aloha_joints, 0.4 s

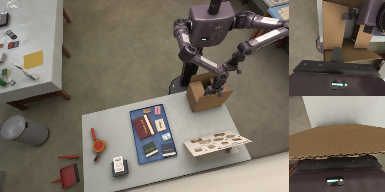R joints 100 3 -120 83 -62 13 -19, 483 13 238, 0 0 -100, 16 -99 0, 109. L joints 114 47 -115 132 -61 7 3, 362 100 333, 3 -24 -97, 15 -96 24, 0. Torso joints 921. Base. Camera 1084 -451 1492, -45 -7 -89, 5 99 -10
[1.988, 0.816, -1.999, 2.299, -1.057, 0.123, 0.053, 0.00, 1.750, 0.061, -2.087, 1.448, -1.086, 0.230, -0.336, 0.99, 0.921, 0.000, 0.000, 0.000]

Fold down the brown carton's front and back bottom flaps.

[2.058, 0.515, -1.867, 2.348, -1.242, 0.260, 0.398, 0.00, 1.747, 0.058, -2.089, 1.445, -1.086, 0.230, -0.336, 1.00, 0.921, 0.000, 0.000, 0.000]
